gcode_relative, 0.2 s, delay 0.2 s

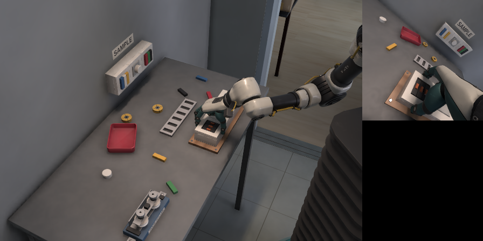R 379 -410 57, 2 -1 -100, 70 -71 2, 79, tips 16 0 125, 24 94 126, 7 94 125, -10 43 56, -22 41 51. Base. Camera 790 534 1042, -22 -70 -68, -95 30 0

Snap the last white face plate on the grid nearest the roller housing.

G91 G1 X0.7 Y0.0 Z1.4 A0.0 B0.0 C0.0 S63.5
